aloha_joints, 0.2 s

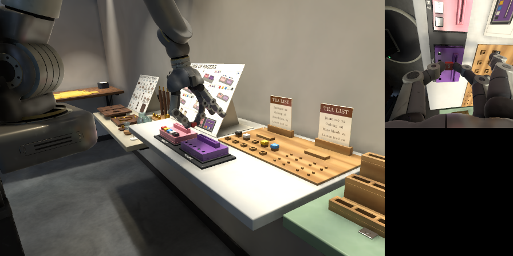R joints 44 20 45 130 -39 36 25, 488 -30 103, 13 -3 -99, 97 -19 13, 15, tips 0 -20 176, 30 99 175, 0 18 178, -30 102 174. Torso joints 783. Base. Camera -45 -681 327, 61 74 -29, 76 -65 -7
[0.771, 0.342, 0.784, 2.275, -0.680, 0.635, 0.432, 0.10, 0.000, -0.020, 0.176, 0.030, 0.099, 0.175, 0.000, 0.018, 0.178, -0.030, 0.102, 0.174, 0.783, 0.000, 0.000, 0.000]

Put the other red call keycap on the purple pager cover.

[0.705, 0.360, 0.733, 2.331, -0.719, 0.560, 0.538, 0.00, 0.000, -0.014, 0.174, 0.030, 0.099, 0.175, 0.000, 0.007, 0.175, -0.030, 0.108, 0.170, 0.783, 0.000, 0.000, 0.000]
